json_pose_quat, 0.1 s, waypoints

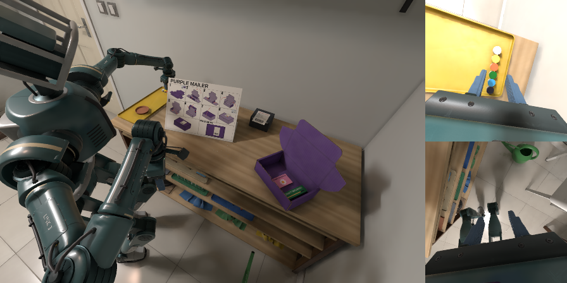R 328 -219 242, 0 1 -100, -1 -100 -1, 52. L 358 711 68, -9 33 -94, 65 73 19, 42. Base. Camera 410 -596 776, 16 69 -71, 98 -20 3
{"right": {"position": [0.328, -0.219, 0.242], "rotation": [0.003, -1.000, 0.003, 0.001], "gripper": 0.052}, "left": {"position": [0.358, 0.711, 0.068], "rotation": [0.101, -0.338, -0.925, -0.139], "gripper": 0.042}, "base": [0.000, 0.000, 0.000]}

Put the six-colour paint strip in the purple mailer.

{"right": {"position": [0.328, -0.218, 0.242]}, "left": {"position": [0.358, 0.711, 0.067], "rotation": [0.105, -0.337, -0.926, -0.135]}, "base": [0.000, 0.001, 0.000]}
